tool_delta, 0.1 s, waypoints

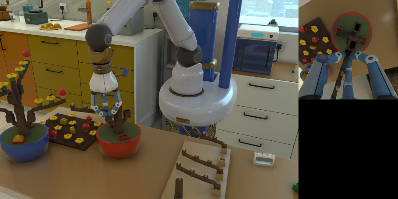R -135 422 802, 3 100 7, 27 6 -96, 8, tips 0 -16 145, 8 6 143, -8 5 143. Base. Camera 585, 1 42 91, 100 -1 0

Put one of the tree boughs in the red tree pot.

R500500499500500500496t500499501m500500500 B500500500
